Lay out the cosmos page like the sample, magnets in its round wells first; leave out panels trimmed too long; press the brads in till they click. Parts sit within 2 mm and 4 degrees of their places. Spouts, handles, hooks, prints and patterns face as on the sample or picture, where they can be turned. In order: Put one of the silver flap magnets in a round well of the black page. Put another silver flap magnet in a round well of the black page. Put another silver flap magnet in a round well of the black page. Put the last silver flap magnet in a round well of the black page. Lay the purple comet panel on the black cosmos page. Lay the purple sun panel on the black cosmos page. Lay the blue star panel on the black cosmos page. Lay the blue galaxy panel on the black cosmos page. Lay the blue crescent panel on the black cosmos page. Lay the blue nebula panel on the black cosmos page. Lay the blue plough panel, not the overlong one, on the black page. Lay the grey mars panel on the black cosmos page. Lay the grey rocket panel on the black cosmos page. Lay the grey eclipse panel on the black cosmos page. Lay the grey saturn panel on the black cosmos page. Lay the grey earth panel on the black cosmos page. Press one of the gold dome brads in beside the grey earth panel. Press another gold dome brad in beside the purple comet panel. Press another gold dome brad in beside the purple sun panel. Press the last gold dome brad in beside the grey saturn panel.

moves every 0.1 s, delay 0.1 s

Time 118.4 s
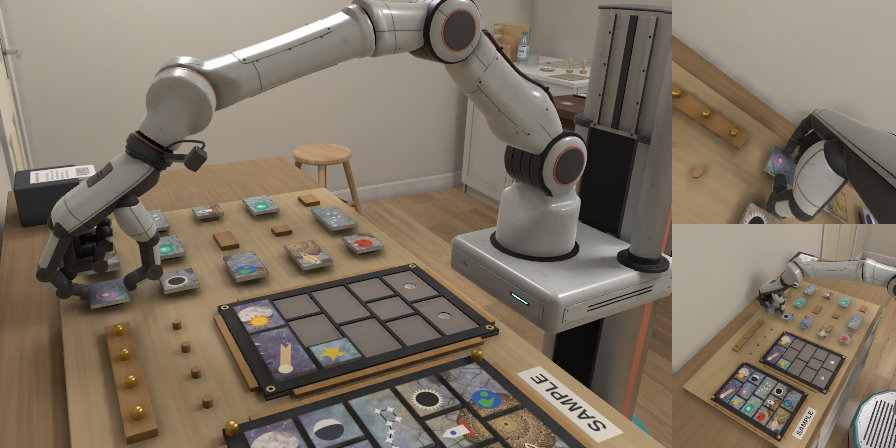C523 R421604437500600500409500458024t524535655i524598657m509562603r486557592l470556583e541523500

Rm500500495r500500496l501501496
Rm500500495r500500496
Rm500500496r500501496l500501497
R501498501m500501497r500501497l500501497
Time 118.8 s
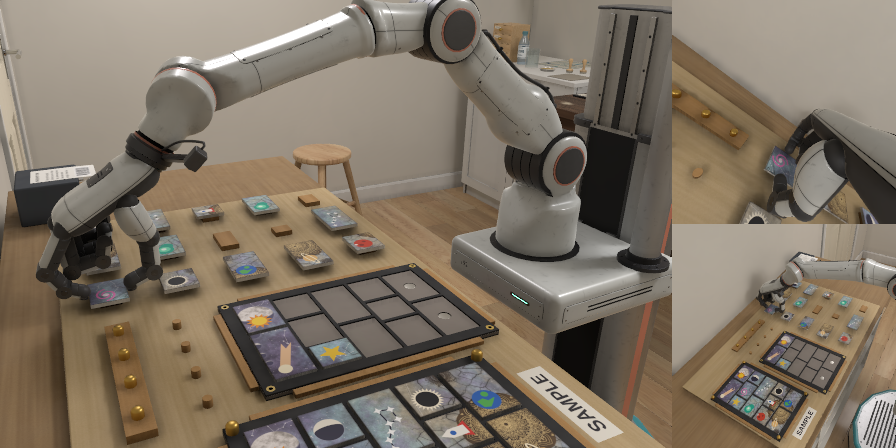C523 R421604437500600500409500458024t524535655i524598657m509561596r486557587l470557578e541523500

R501494501
R502488500m500501498r499502498
R509481498
R519477496500500501500
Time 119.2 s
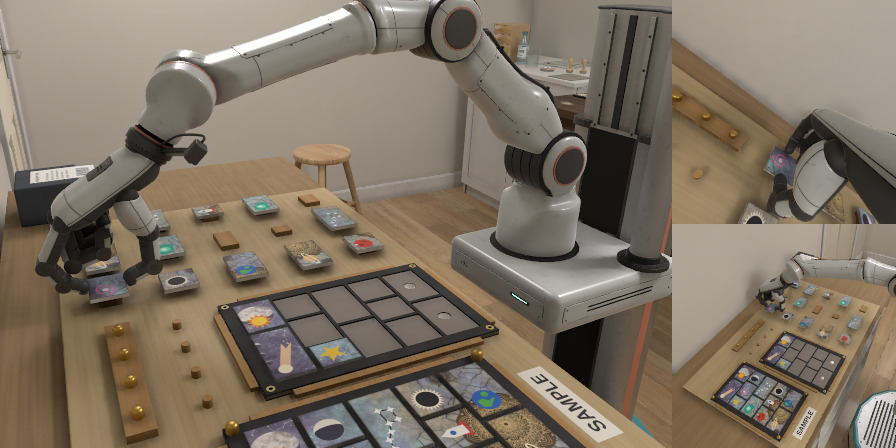C523 R422601437500600500409500458025t524535655i524598657m509563593r486559584l470558576e541522500

R532480492
R543487488500500501500
R548494486500500501500
R550497485500500501500
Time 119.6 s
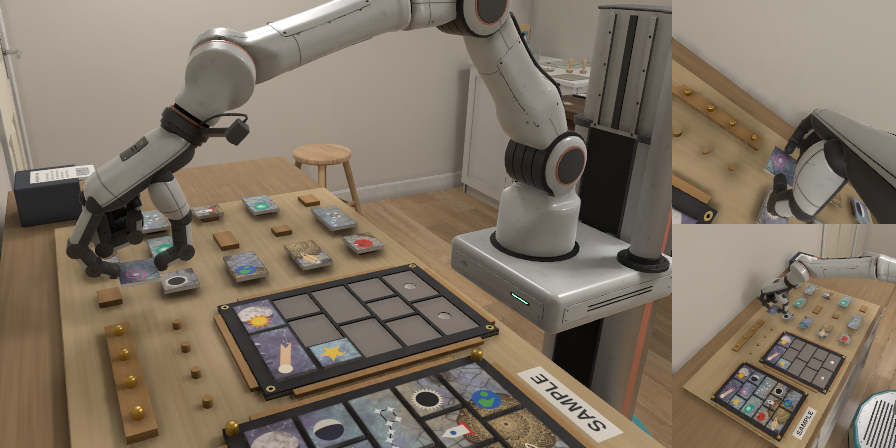C523 R437595432498600500409498458025t524535655i524598657m509563593r486559583l469558576e552513502

R549499486500500501500
R550500486500500501500
R550500486500500501500
R549500486
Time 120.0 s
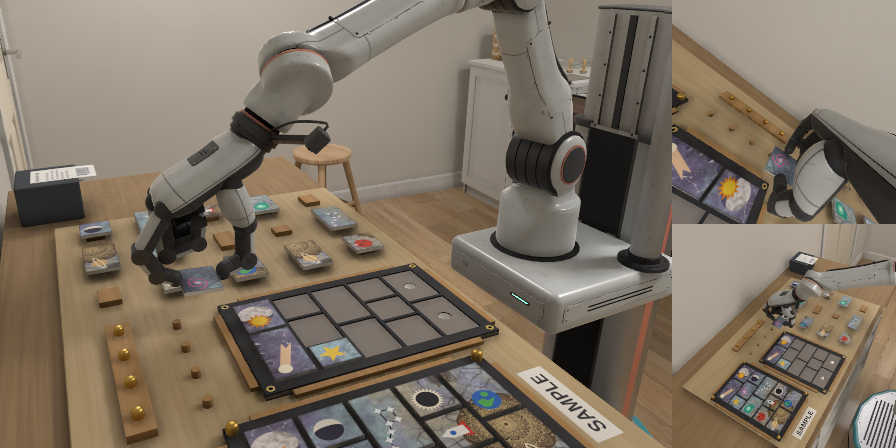C523 R458594426495600499409495458025t524535655i524598657m509563593r486559583l469558576e567504505

R549500486501500500500
R548501486501500501500
R545504487500500501500
R540507490500500501500
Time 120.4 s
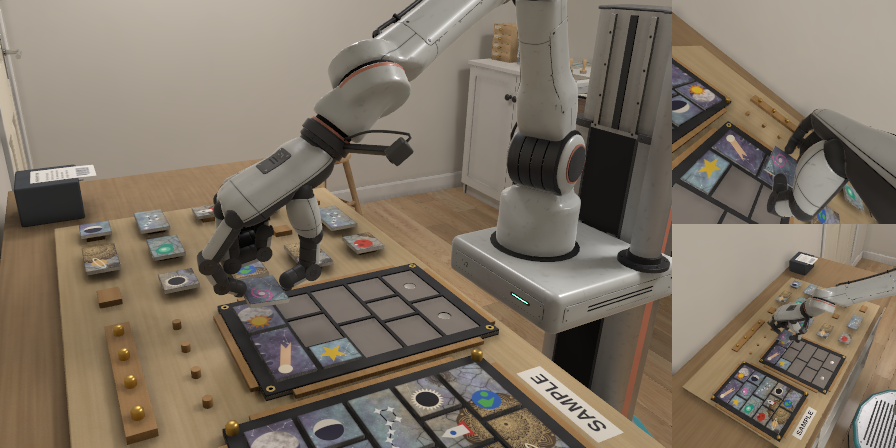C523 R479595419492600500409492459025t524535655i524598657m509563593r486559583l469558576e578500508

R531510492
R522511494500499500500
R514512497
R508511499500500500500
